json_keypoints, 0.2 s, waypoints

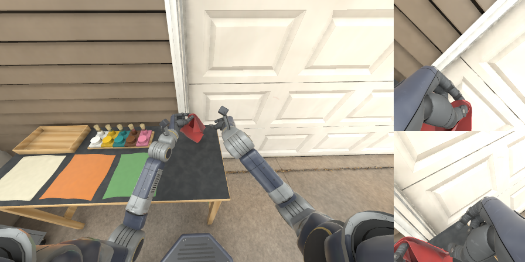R 559 -101 259, 61 55 -57, 67 -74 0, 15, tips 15 26 124, 15 67 126, 6 43 75, -10 40 66, -22 39 60. L 614 8 262, 53 -84 -9, -84 -54 0, 0, tips 14 -39 124, 16 -53 125, 7 -45 63, -10 -43 56, -22 -42 51. Base. Camera 114 -4 672, 70 -3 -72, -4 -100 0
{"right": {"points": [486.5, -166.5, 328.2, 547.7, -87.8, 259.3, 570.9, -113.3, 259.4], "thumb": [14.6, 25.9, 124.5], "index": [15.4, 67.4, 125.6], "middle": [6.3, 43.5, 74.7], "ring": [-9.8, 40.2, 65.8], "little": [-21.6, 39.2, 59.8]}, "left": {"points": [550.0, 108.6, 273.3, 605.6, 2.4, 262.3, 622.5, 13.1, 262.4], "thumb": [14.3, -39.0, 123.5], "index": [16.5, -53.3, 124.7], "middle": [6.8, -45.3, 62.8], "ring": [-10.0, -42.5, 56.1], "little": [-21.7, -41.6, 51.3]}, "base": [0.0, 0.0, 0.000]}

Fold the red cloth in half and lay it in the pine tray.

{"right": {"points": [487.1, -164.9, 326.4, 548.2, -86.2, 257.4, 570.6, -110.8, 257.3], "thumb": [14.5, 26.6, 124.1], "index": [14.8, 67.0, 124.8], "middle": [6.3, 43.4, 74.8], "ring": [-9.8, 40.2, 65.7], "little": [-20.5, 39.3, 59.3]}, "left": {"points": [549.3, 109.2, 273.3, 605.0, 3.0, 262.3, 621.9, 13.7, 262.4], "thumb": [16.0, -49.7, 119.5], "index": [18.4, -43.7, 121.4], "middle": [6.7, -44.6, 63.2], "ring": [-10.5, -42.0, 56.6], "little": [-21.3, -41.6, 51.3]}, "base": [0.0, -0.5, 0.000]}
